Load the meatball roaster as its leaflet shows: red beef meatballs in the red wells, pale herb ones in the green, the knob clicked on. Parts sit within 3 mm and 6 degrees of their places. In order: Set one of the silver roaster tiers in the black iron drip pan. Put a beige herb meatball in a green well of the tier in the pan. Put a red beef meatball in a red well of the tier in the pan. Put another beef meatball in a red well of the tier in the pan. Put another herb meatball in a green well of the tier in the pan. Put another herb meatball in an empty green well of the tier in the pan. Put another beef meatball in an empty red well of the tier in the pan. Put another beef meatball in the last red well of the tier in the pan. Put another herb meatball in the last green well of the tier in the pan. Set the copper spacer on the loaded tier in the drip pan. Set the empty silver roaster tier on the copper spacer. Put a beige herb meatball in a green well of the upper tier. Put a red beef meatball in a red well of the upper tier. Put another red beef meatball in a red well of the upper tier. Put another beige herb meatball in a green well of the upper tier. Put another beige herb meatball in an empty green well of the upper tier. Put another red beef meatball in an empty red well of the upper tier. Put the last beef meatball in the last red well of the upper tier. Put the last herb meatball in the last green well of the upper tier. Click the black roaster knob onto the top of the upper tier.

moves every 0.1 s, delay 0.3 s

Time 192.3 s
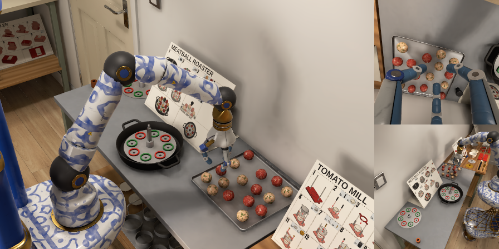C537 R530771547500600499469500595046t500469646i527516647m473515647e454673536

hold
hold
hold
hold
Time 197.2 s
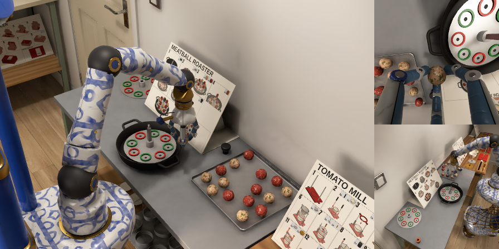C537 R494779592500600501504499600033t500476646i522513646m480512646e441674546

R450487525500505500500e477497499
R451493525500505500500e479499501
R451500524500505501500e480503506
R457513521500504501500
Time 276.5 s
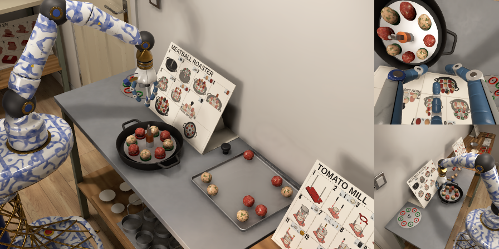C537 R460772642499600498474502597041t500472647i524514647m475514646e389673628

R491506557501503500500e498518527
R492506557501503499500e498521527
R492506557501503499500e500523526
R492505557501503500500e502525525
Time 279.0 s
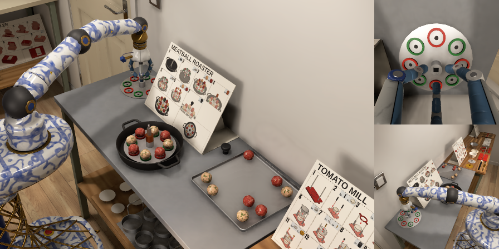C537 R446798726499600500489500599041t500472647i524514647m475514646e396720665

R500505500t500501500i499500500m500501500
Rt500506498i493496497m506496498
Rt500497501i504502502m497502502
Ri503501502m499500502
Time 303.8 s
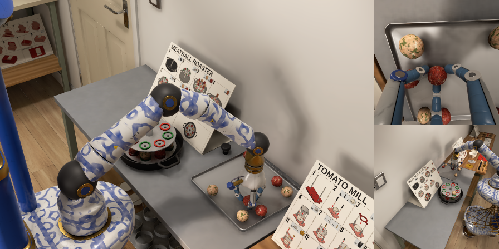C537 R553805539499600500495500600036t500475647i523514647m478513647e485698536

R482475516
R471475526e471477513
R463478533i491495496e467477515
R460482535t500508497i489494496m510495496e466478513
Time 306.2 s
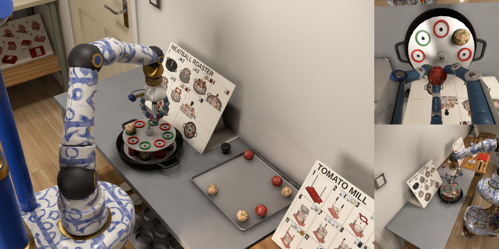C537 R468769614499600500493500600034t500476646i522513647m478512646e427675551

R486509513
R493510506i491495496m507496497
R498508502
R500505501
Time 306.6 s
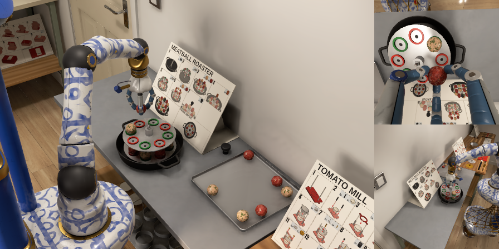C537 R455769625499600500492500600034t500475646i523512647m479512646e422679556

R500503500
R500502499
hold
R501500500
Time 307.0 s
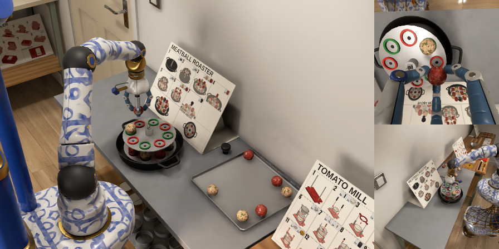C537 R453773627499600500492500600034t500475646i523513646m479512646e421681558

hold
R500500500
hold
R500500500
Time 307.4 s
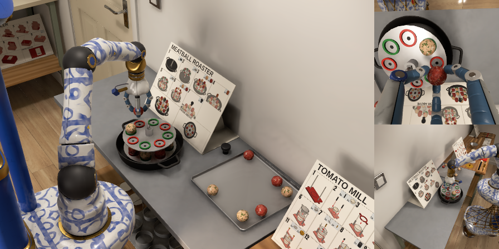C537 R453773627499600500492500600034t500475646i523513646m479512646e421681558

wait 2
R500511500
R500522500
R500526500
R500523500t500505498i493495497m506497497
R499516500t500502499i498498499m502499499
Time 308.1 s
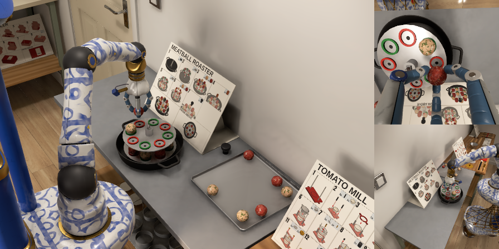C537 R453774627499600500492500600034t500475646i523513646m479512646e421681558

R500508500t500499500i501500500m499500500
R500503500t500499500i501501500m499501500
Rt500498500i501501500m498501500
Rt500498500i502501500m498501500
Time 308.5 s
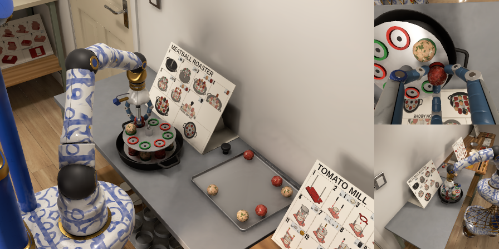C537 R453784627499600500492500600034t500475646i523513646m478512646e422685561

Rt500497500i503502500m497502500
Rt500497500i502501500
R500498499i501501500
R500488499
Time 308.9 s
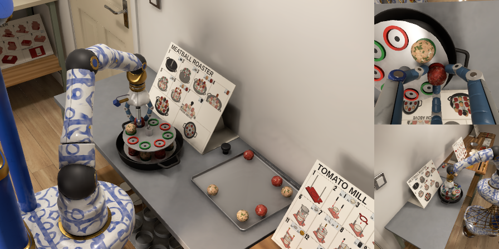C537 R453786627499600500492500600039t500473646i525514647m476513646e422685562

R502477499t500499500
R510467495
R521464490e505487487
R534473483500501500500e510489488
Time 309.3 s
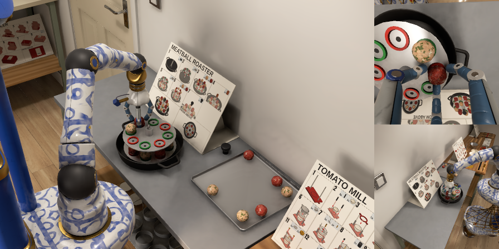C537 R453785627499600500492500600044t500470646i527515647m474515646e422684561

R543487478500502499500e515493490
R548499476501503498500e517496493
R548505476501504498500
R547509475501504498500
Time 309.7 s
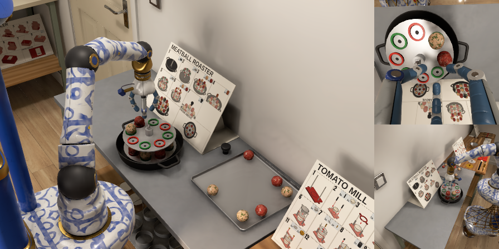C537 R461771623499600501493499600045t500469646i527515647m474515646e424679556

R548511476501503498500
R548511476500503499500
R548511476500503499500
R548511476501503498500
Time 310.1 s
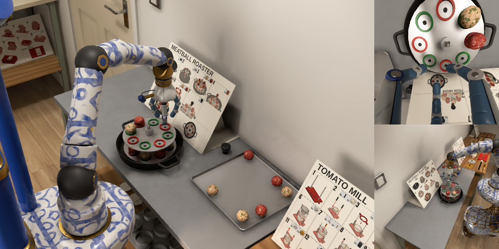C537 R482772613502600502498498600045t500469646i527515647m474515646e432678553

R548511475501503498500
R548510476501503498500m499501501e524511501
R548511476501503498500e525513501
R547511476501503498500e528513499
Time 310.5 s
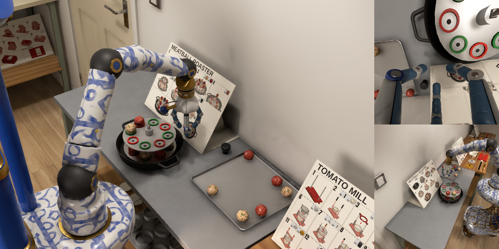C537 R502777603503600503502497600045t500469646i527515647m474515646e443681553

R548510475501503498500e530514497
R548510476501503498500e531516496
R548511476501503498500e532519494
R548511475501503498500e532521493
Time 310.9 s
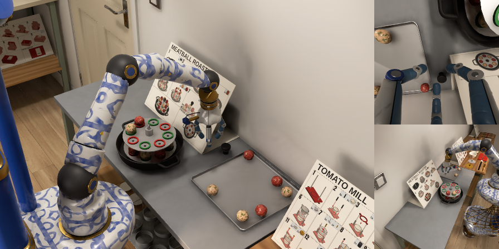C537 R520781594505600503506496600046t500469646i527515647m473516647e455686554

R548511475501503498500
R548511476501503498500
R548511476501503498500
R548511475502503498500
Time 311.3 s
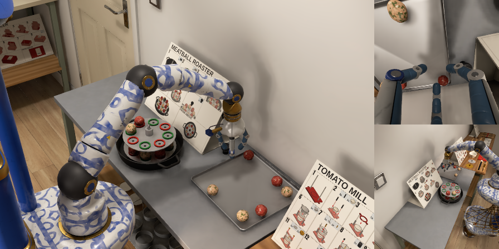C537 R543786583507600504510495599046t500469646i527515647m473516647e468694551

R547510476502503497500
R544509478
R537508482501502498500
R525506488
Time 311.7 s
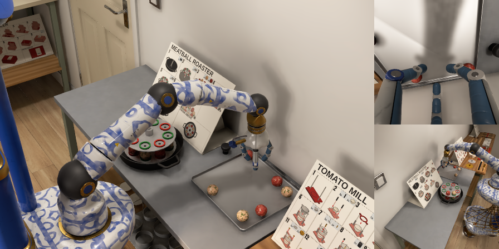C537 R564791573509599505514494599046t500469646i527515647m473516647e483706546

R513503494
R506500498
R503500499
hold
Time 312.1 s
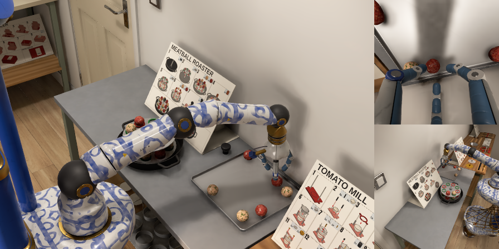C537 R579794565511599506517493598046t500469646i527515647m473516647e495722537

hold
hold
R500508499
R499516498
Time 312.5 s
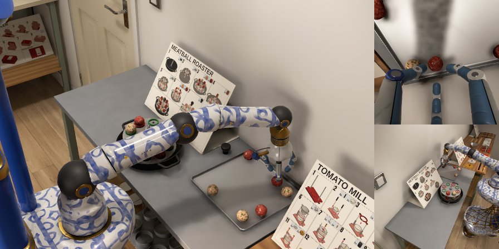C537 R581795565511599506517492598046t500469646i527515647m473516647e497724536

R499521498
R499519499t500502500i497499500m503498500
R500515499t500504500i496498500m505497500
R500509500t500504500i496497500m505497500
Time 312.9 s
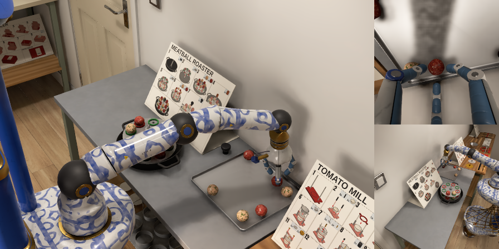C537 R581798564511599506517492598046t500469646i527515647m473516647e496725536

R500504500t500504500i496497500m505497500
Rt500504500i496498500
Rt500501500i498499499m503498499
Rt500504498i493496497m508496496
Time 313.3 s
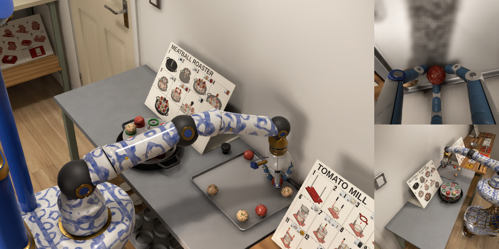C537 R580804564511599506517492598038t500473646i523514647m477514647e497727536

R500499500t500508497i489493495m512493494
R497490500t500510496i487493494m513493494
R491479502m512493495
R476475508e477458518
R461477513
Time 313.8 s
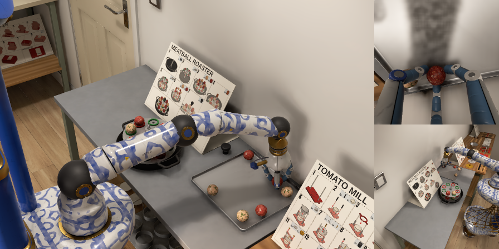C537 R580805564512599506517492598034t500474646i522512647m479512646e497727537

R450481515
R446484515499499500500
R445487516
R446489517499499501500
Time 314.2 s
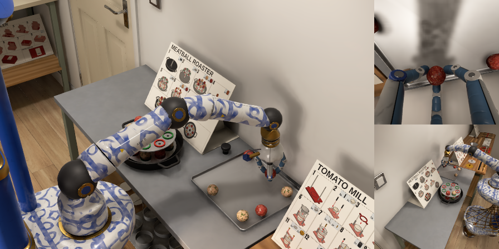C537 R574797566512599506517492598034t500475646i522512646m479512646e488711543

R446490516
R446490516500499502500
R446490517e461476503
R446490516499499501500
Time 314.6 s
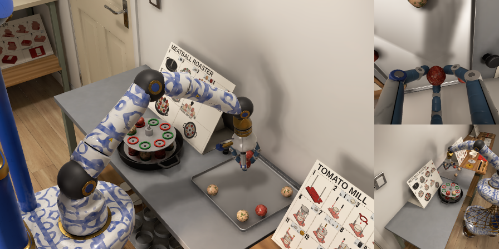C537 R552791572513599506516491598034t500475646i522512646m479512646e471692548

R445490517
R446490516499499501500
R446490516499499501500
R447490516
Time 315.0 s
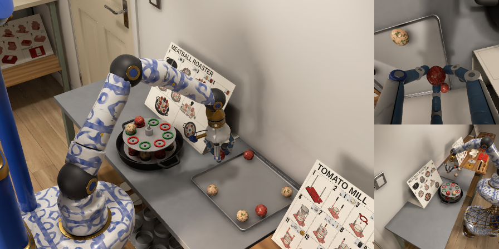C537 R526786579512599507515491598034t500475646i522512646m479512646e454681548

R447490516
R447490516500499501500e467488491
R447490516
R446490516499499500500
